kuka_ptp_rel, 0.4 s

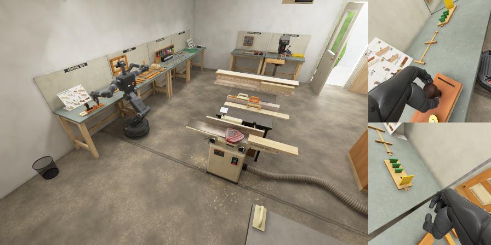R joints 70 105 -61 116 109 -59 -18, 339 -431 1066, 0 1 -100, 88 48 0, 6, tips 18 32 106, 18 62 108, 6 43 74, -10 40 66, -22 39 59. L joints 94 121 -103 117 113 -56 -54, 228 477 945, -1 0 -100, -78 62 1, 41, tips 17 -18 125, 24 -73 126, 6 -74 125, -10 -41 59, -21 -40 53. Torso joints 321. Base. Camera -2078 2027 2289, 35 -72 -59, -90 -43 -1

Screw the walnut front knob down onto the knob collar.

R: PTP_REL {A1 0.11, A2 -0.09, A3 0.25, A4 -0.06, A5 0.02, A6 -0.31, A7 0.13}
R: GRIP(6.1)
L: PTP_REL {A1 -12.24, A2 4.01, A3 4.42, A4 11.21, A5 -26.70, A6 16.43, A7 48.20}
L: GRIP(33.5)
L: SET_thumb({thumb_x -1.6, thumb_y -6.1, thumb_z 0.0})
L: SET_index({index_x -0.4, index_y 5.2, index_z 0.0})
L: SET_middle({middle_x 0.0, middle_y 5.0, middle_z 0.0})
L: SET_ring({ring_x 0.1, ring_y 1.3, ring_z 5.7})
L: SET_little({little_x -0.3, little_y 1.3, little_z 4.9})
SET_torso({t1 -1.5})
